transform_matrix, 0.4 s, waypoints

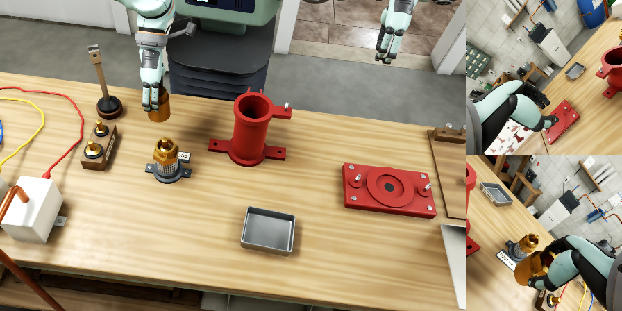R 463 -83 156, 0 1 -100, 100 3 0, 44, tips 12 11 105, 17 68 105, 3 67 105. L 387 366 309, 0 0 -100, -100 0 0, 22, tips 13 -23 104, 18 -56 104, 4 -59 105. Base. Camera 1055 132 803, -59 -3 -81, -14 99 7
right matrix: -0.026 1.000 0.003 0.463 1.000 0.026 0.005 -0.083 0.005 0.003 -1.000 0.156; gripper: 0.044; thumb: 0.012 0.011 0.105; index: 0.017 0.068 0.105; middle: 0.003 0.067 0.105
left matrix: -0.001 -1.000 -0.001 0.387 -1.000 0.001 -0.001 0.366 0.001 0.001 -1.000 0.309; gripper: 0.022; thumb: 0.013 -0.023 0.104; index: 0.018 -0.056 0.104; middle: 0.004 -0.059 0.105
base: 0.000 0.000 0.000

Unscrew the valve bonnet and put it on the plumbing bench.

right matrix: 0.105 0.994 0.000 0.446 0.994 -0.105 0.001 -0.090 0.001 0.000 -1.000 0.110; gripper: 0.029; thumb: 0.015 0.045 0.095; index: 0.017 0.044 0.100; middle: 0.004 0.053 0.102
left matrix: -0.001 -1.000 -0.002 0.387 -1.000 0.001 -0.002 0.366 0.002 0.002 -1.000 0.309; gripper: 0.029; thumb: 0.013 -0.018 0.105; index: 0.018 -0.060 0.105; middle: 0.004 -0.060 0.106
